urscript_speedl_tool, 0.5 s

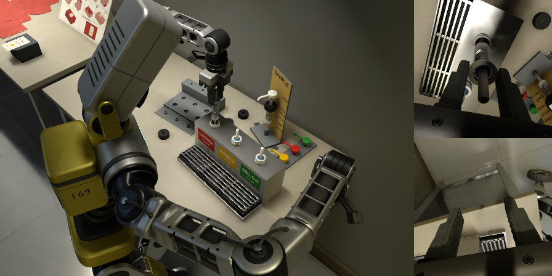R 273 818 505, 0 100 0, -76 0 -65, 50. L 27 790 950, 0 100 1, 65 0 76, 33. Base. Camera 1062, 0 72 70, 100 0 0

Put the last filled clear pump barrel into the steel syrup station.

speedl(in_tool([0.000, 0.000, 0.000, 0.00, 0.00, 0.00]), a=5) # right
rq_move(140) # right
speedl(in_tool([0.004, 0.001, 0.055, 0.01, -0.01, -0.02]), a=5) # left
rq_move(188) # left
set_base([0.000, 0.000, 0.000])
